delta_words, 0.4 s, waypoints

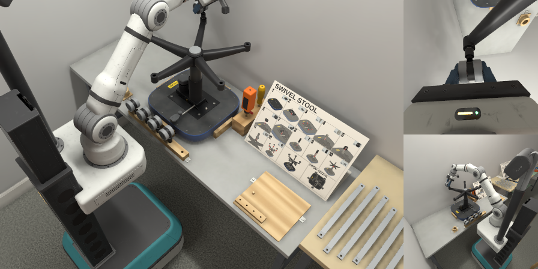R -4 888 1379, -40 81 43, -74 0 -67, 47. Base. Camera 1965, 0 79 62, 100 0 0

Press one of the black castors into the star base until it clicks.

R down 12 close 10 B500500500
